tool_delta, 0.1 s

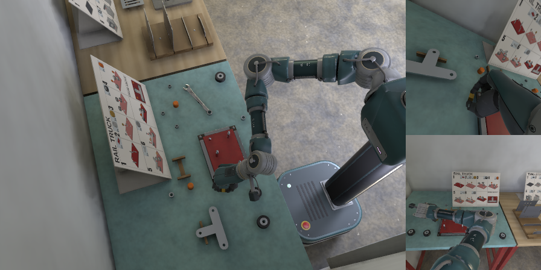R 71 1217 352, -2 99 -12, -100 0 9, 8, tips 15 31 124, 16 64 125, 7 45 64, -10 41 57, -21 41 52. Base. Camera 1245, 0 91 42, 100 0 0

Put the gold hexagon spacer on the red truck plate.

R504499499500480500492t500506499i500494499m500500499r500500500l500500500 B500500500
